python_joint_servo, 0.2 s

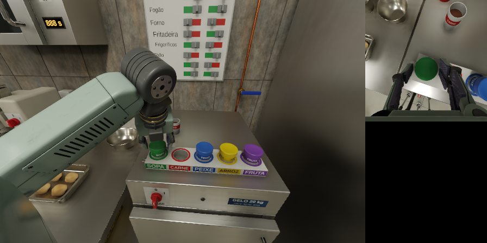R joints -118 104 45 123 74 105 -60, 460 304 74, 28 31 -91, 74 -68 0, 61. Torso joints 619. Base. Camera 231 51 344, 71 49 -50, 56 -83 0
arm.servo_j([-2.059, 1.821, 0.790, 2.152, 1.284, 1.831, -1.043])
arm.gripper.move(0.061)
torso.move(0.619)
base.move(0.000, 0.000, 0.000)

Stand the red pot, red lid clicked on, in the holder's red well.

arm.servo_j([-2.054, 1.833, 0.782, 2.133, 1.277, 1.837, -1.037])
arm.gripper.move(0.067)
